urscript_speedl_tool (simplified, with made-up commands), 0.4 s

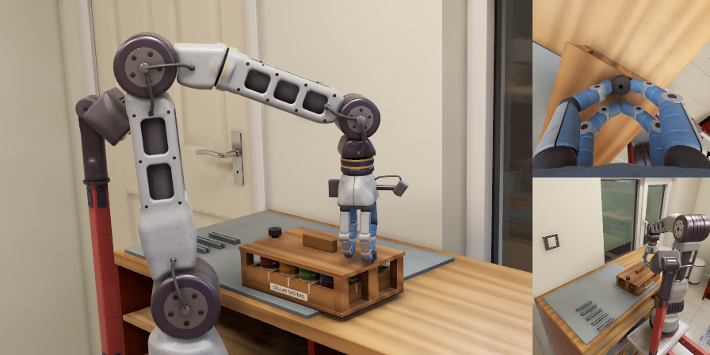R 149 491 1523, 0 100 0, -27 0 -96, 20, tips 17 -18 147, 18 18 147, -18 5 143, -18 -6 143. Base. Camera 601, -1 22 98, 100 5 0

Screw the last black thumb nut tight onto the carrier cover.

speedl(in_tool([0.000, -0.007, 0.000, 0.00, 0.00, 0.37]), a=5)
rq_move(245)
set_thumb([0.000, 0.000, 0.000])
set_index([0.000, -0.002, -0.001])
set_middle([0.000, -0.001, -0.002])
set_ring([0.000, 0.001, -0.002])
set_base([0.000, 0.000, 0.000])
